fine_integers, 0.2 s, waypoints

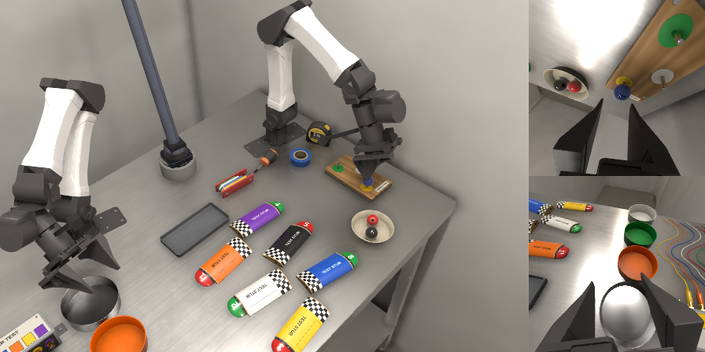R 296 -327 110, 76 24 -61, 45 -86 23, 75. L 377 356 75, 45 11 -89, -42 90 -10, 44. Camera 944 -395 942, -58 42 -70, 60 80 0
29573,-32743,10964,-26925,-8202,-13820,7500,37670,35563,7494,-6067,25899,100,4370

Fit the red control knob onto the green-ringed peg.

29573,-32745,10965,-26926,-8201,-13821,7500,38484,34755,11058,-4403,26385,107,4670
